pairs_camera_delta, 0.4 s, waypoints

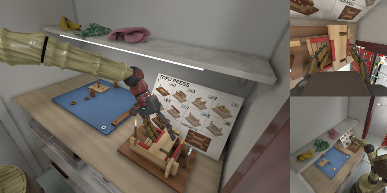R 76 168 577, 44 88 17, 71 -23 -66, 79. Base. Camera 554, 6 -85 -52

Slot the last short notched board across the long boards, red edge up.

position x=+4 y=-4 z=-4 rotation rx=-10.1 ry=+7.6 rz=-13.5 | base forward=+0 left=+0 turn_left=+0.0
